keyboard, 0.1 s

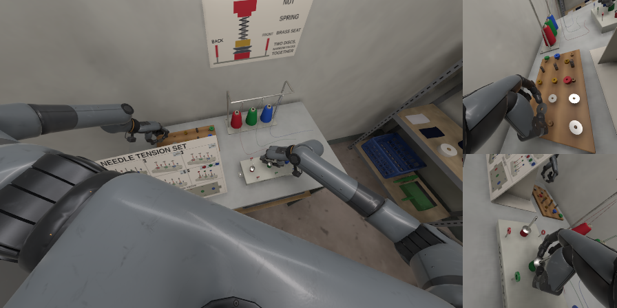R 188 689 314, 1 100 -1, -86 1 51, 8, tips 16 29 107, 25 62 109, 6 44 67, -13 41 59. L -355 663 432, 6 99 -11, -67 -4 -74, 9, tips 17 -28 108, 25 -62 109, 6 -44 66, -13 -41 59. Base. Head 22 62. Camera 743, 0 88 47, 100 0 0

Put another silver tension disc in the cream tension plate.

R> x1 thumb 0 -1 1 index 0 1 1 L> d17 r15 s2 k3 q2 l2 x9
